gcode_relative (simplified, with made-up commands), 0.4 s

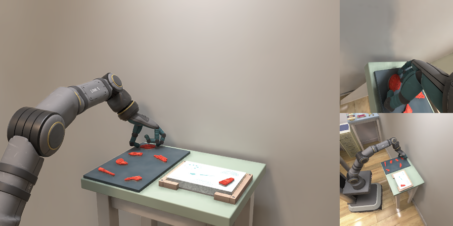R 578 162 9, 0 0 -100, 80 -60 0, 31, tips 13 9 91, 13 69 92, 5 36 63. Base. Camera -47 -595 378, 66 70 -26, 73 -69 -1

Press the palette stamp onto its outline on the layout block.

G91 G1 X0.0 Y-0.2 Z-0.9 A0.0 B0.0 C0.0 S26.1
M100 (thumb) 0.6 3.9 -0.8
M100 (index) 0.0 -4.1 -1.0
